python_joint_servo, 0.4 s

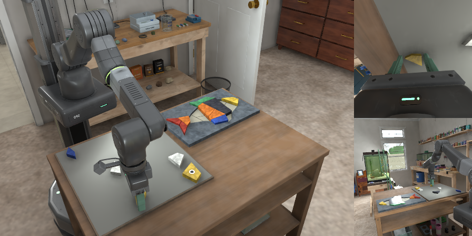R joints 6 68 43 0 69 -78, 749 -141 32, 0 0 -100, -95 32 0, 57. Torso joints 483. Base. Camera 1300 -426 719, -65 52 -56, 64 77 -3
arm.servo_j([0.107, 1.185, 0.749, -0.004, 1.208, -1.354])
arm.gripper.move(0.057)
torso.move(0.483)
base.move(0.000, 0.000, 0.000)

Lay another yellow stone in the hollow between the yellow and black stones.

arm.servo_j([0.106, 1.186, 0.747, -0.004, 1.210, -1.354])
arm.gripper.move(0.017)
